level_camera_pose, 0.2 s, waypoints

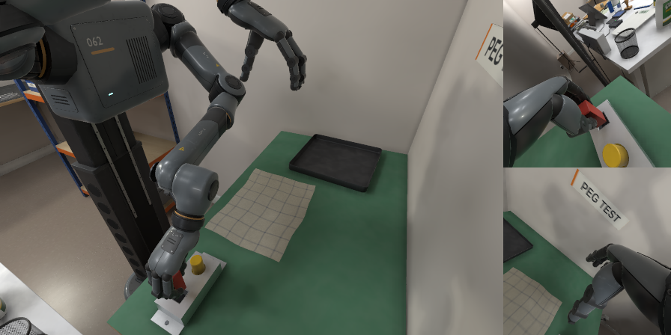R 33 133 506, 0 100 0, 91 0 -41, 96, tips 17 -13 122, 29 106 123, 6 107 125, -18 107 121. L -191 490 286, -2 100 -1, 51 2 86, 22, tips 17 -28 123, 25 -66 125, 6 -66 125, -14 -59 121. Base. Camera 593, -3 58 82, 100 4 0
R508533377500600500591500459096t500500500i500500500m500500500r500500500 L452623321498600499551502586022t500500500i500500500m500500500r500500500 B500500500

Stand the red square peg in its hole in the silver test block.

L452625321498600499552502586007t506465485i498523492m500513495 B500500499
